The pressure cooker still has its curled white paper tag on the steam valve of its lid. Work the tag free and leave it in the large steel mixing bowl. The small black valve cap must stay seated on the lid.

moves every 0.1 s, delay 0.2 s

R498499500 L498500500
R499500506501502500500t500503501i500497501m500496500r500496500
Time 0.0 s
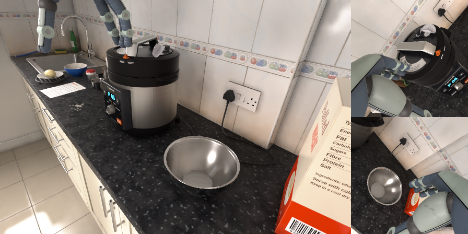C531 R470514318500600499574500567081t513490603i518589604m503590605r489590602e393476312 L422501400500600500426499433081t513510603i518411604m503411605r489410602e343483373

R501500516503504501500t500505501i500495501m500495500r500495500e497500505
R502501528505507501500m500495500r500495500e496502511
R504501539507511501500t500504500i500495500m500495500r500495500
R506502546508513502500t500502500i500499500m500499500
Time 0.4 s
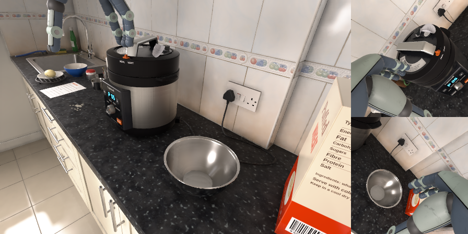C531 R471515325499600504578498562078t513494604i518584605m503585605r490585602e392477315 L422501400499600500426499433081t513510603i518411604m503411605r489410602e343483373

R506502550509514502500t500513502i500494501m500497500
R506503550510514502500t500502500i500499500
R506503549510514502500t500508501i500495501m500497500
R507503550510514502500t501515500i500492501m500495500 L497499499
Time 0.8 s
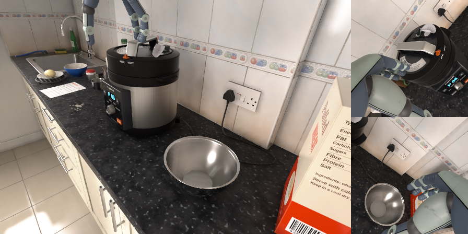C531 R475516347498598518589494544066t513502605i518580606m503582605r490582602e390479325 L422501400499600499426499433081t513510603i518411604m503411605r489410602e344483373

R506502551510513502500t500497499i500501499m500499500
R506503550509513502500m500501500
R506504550509514502500i500506499e502506512
R506506550509514502500e503504507
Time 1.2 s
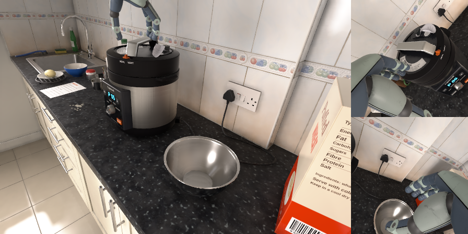C531 R479517369500595532597492524063t513503605i518578606m503580605r490582602e390483334 L422501400499600500426499433081t513510603i518411604m503411605r489410602e343483373

R505506549509514502500e507506508
R505507549510514502500e510508510
R506507549510514502500e513511514
R506508548510514502500e516514516
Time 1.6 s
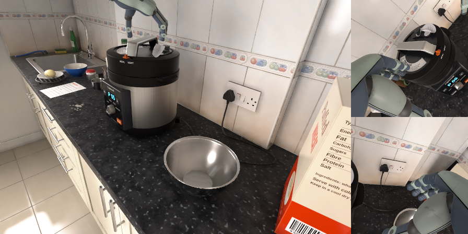C531 R483520392504589545600494502070t513499604i518581605m503581605r490582602e392486337 L422501400499600500426499433081t513510603i518411604m503411605r489410602e343483373

R505509547510514502500e518518517
R504508539508513501500e517519516
R503505529506509501500e515517514
R501502516504505500500e511512510
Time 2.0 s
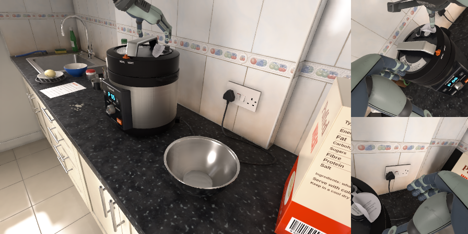C531 R487524413512583555598499481070t513498604i518581605m503581605r490582602e399492344 L422501400499600499426499433081t513510603i518411604m503411605r489410602e343483373

R499501505
R498499500
R499498498500500500500
R499499499
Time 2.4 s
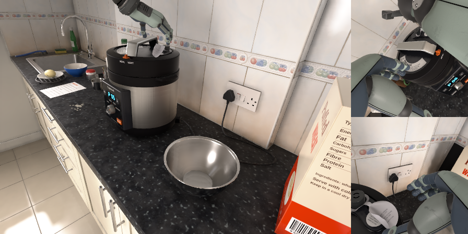C531 R488525417514581557597500477070t513498604i518581605m503581605r490582602e401495346 L422501400499600500426499433081t513510603i518411604m503411605r489410602e343483373

Rt500501500
R500503503t500505500i500497500m500496500r500496500
R501508507t500506500i500496500m500495500r500495500
R502512511t500506500i500496500m500495500
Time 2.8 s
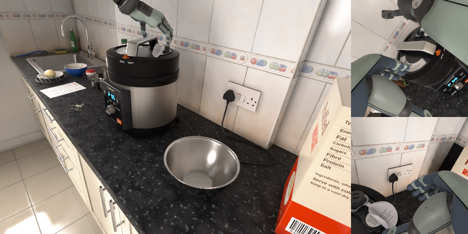C531 R488525418514581557597500477068t513500604i518580605m503580605r490581602e402496346 L422501400499600500426499433081t513510603i518411604m503411605r489410602e343483373

R502514513t500506500i500496500m500495500r500495500
R502515512t500506500i500496500m500495500r500495500
R501514510t500505500i500496500m500495500r500495500
R500511507t500505500i500496500m500495500r500495500
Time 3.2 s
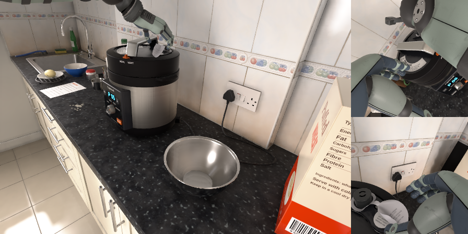C531 R490531423514581557597500477055t513507604i518575605m503574605r490575602e405501350 L422501400499600500426499433081t513510603i518411604m503411605r489410602e343483373

R500507505t500505500i500496500m500495500r500495500 L498499499
R499504503i500495500m500495500r500495500
Rt500504500i500495500m500495500r500495500
Rt500504500i500495500m500495500r500495500
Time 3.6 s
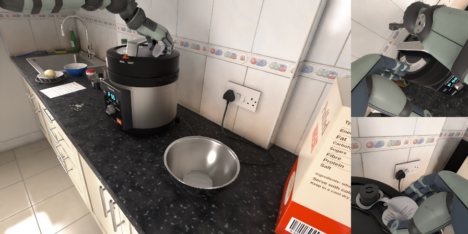C531 R490535426514581557597500476044t513512604i518570605m504568605r490569602e407504352 L422501400499600499426499433081t513510603i518411604m503411605r489410602e343483373

Ri500495500m500495500r500495500
Rt500503500i500495500m500495500r500495500
Rt500503500i500495500m500495500r500495500
Rt500503500i500495500m500495500r500495500
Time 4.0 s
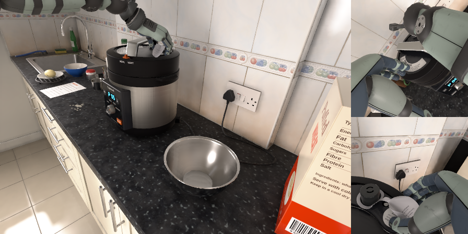C531 R490535426514581557597500477034t513516604i517564605m504562605r490563602e407504352 L422501400499600500426499433081t513510603i518411604m503411605r489410602e343483373

Rt500503500i500495500m500495500r500495500
R499499499t500504500i500494500m500495500r500495500
R501499498i500494500m500495500r500495500
R503499498t500504500i500494500m500495500r500495500
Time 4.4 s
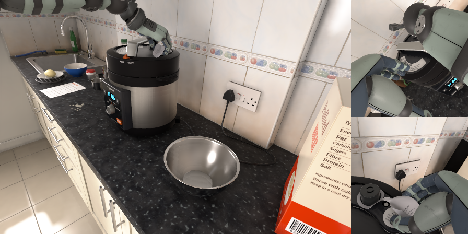C531 R490535426514581557597500477025t513519604i517558606m504556605r490557602e407504352 L422501400499600500426499433081t513510603i518411604m503411605r489410602e343483373

R504500498t500504500i500494500m500495500r500495500
R504500498t500504500i500494500m500495500r500495500
R504499499t500505500i500494500m500495500r500494500
R503499499t500505500i500493500m500494500r500494500
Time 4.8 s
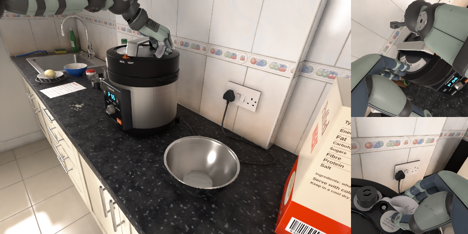C531 R493535425514581557597500477015t513523605i517551606m504550606r490551602e409505352 L422501400499600500426499433081t513510603i518411604m503411605r489410602e343483373

Rt500505500i500493500m500494500r500494500
Rt499506500i500493499m500494500r500494500
Rt499506500i500492498m500494499r500494500
Rt500507499m500493499r500494499
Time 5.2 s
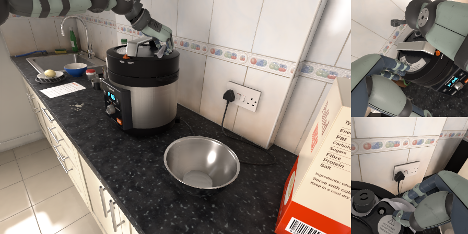C531 R494535425514581557597500477005t513527605i518545606m504544606r490544603e410506351 L422501400499600500426499433081t513510603i518411604m503411605r489410602e343483373

Rt500508499m500495499
Rt500509499
R496499499t501512497i499494498m500497499
Rt503525489i498486493m501493496
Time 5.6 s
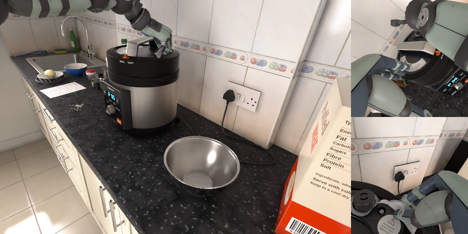C531 R494535425514581557597500477000t512529606i518541605m503540606r489539602e410506351 L422501400499600500426499433081t513510603i518411604m503411605r489410602e343483373

Rt505537480i497479488m501488493
Rt506538477i497478487m501487492
Rt505537478
hold
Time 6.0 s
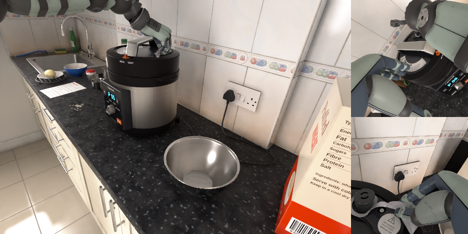C531 R493535425514581557597500477000t513531605i518540605m504540606r490539602e410505351 L422501400499600500426499433081t513510603i518411604m503411605r489410602e343483373

hold
R499496499
R501493499
R502490499
R502487499
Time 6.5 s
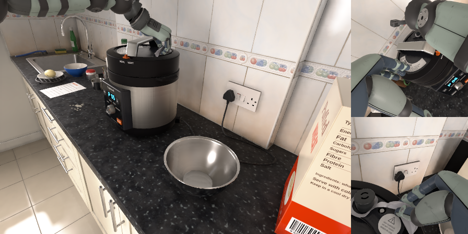C531 R494534425514581557597500477000t513532605i518541605m504539606r490538602e410506351 L422501400499600500426499433081t513510603i518411604m503411605r489410602e343483373

R501484498
R499483499
R498481499
R498481499
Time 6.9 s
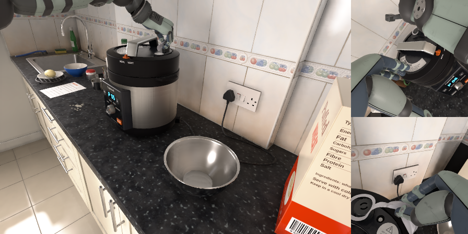C531 R495529425514581557597500477000t513532605i518541605m504539606r490538602e413508351 L422501400499600500426499433081t513510603i518411604m503411605r489410602e343483373

R498487499
hold
hold
hold
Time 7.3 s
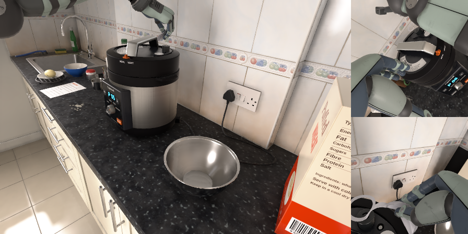C531 R495522425514581557597500477000t513532605i518541605m504539606r490538602e417511351 L422501400499600500426499433081t513510603i518411604m503411605r489410602e343483373

hold
hold
R497500498
hold
R497499498m501488493
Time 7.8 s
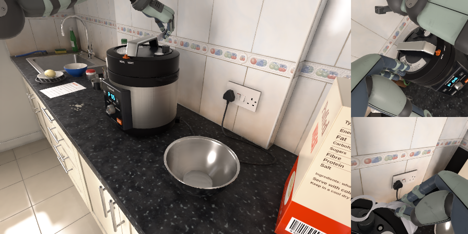C531 R495522425514581557597500476000t513532605i518541605m504539606r490538602e416510351 L422501400499600500426499433081t513510603i518411604m503411605r489410602e343483373

R497499498
hold
hold
hold
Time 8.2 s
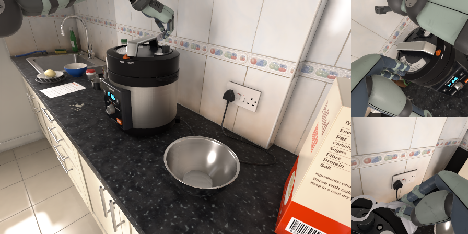C531 R495522425514581557597500477000t513532605i518541605m503538606r490538602e416509350 L422501400499600500426499433081t513510603i518411604m503411605r489410602e343483373

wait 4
R501499489499501500500
R506499478498501500500
R511500466497500500500
R515502457496500500500
R517507453495501500500
